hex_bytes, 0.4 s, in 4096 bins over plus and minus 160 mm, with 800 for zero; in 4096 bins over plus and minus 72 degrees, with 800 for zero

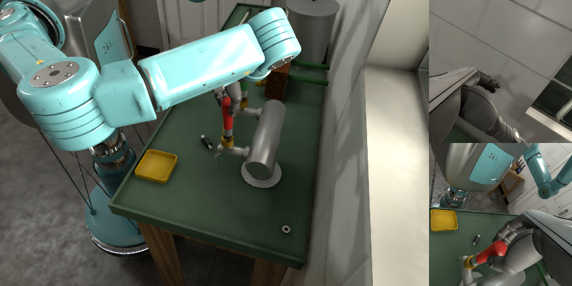R 23 406 481, 1 100 1, -39 0 92, 22, tips 16 28 124, 24 65 125, 7 65 125. L 61 153 740, 33 35 -88, -94 1 -35, 96, tips 15 12 123, 21 -106 124, 4 -106 125. Base. Camera 704, -1 74 68, 100 2 0

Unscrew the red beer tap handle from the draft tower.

8008008007FF7F9285EDB800800800800800800800800800800800800800800800000800800800800800800800800800800800800
